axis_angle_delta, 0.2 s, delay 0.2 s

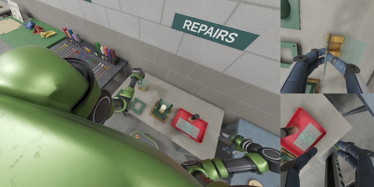R 407 -441 285, 0 0 -100, -67 -75 0, 46, tips 0 -32 146, 12 31 146, -12 31 147. L 612 371 144, -5 0 -100, 100 1 -5, 0, tips 0 4 144, 12 -9 146, -12 -9 146. Base. Camera 89 35 1018, 40 26 -88, 54 -84 0

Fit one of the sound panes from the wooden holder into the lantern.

right position: 0.0 0.0 0.0; gripper: 4.7; thumb: 0.0 0.0 0.0; index: 0.0 0.0 0.0; middle: 0.0 0.0 0.0
left position: -0.1 0.0 2.7; thumb: 0.0 -3.5 -2.7; index: 0.0 3.0 -1.8; middle: 0.0 3.1 -1.8
base: 0.0 0.0 0.0
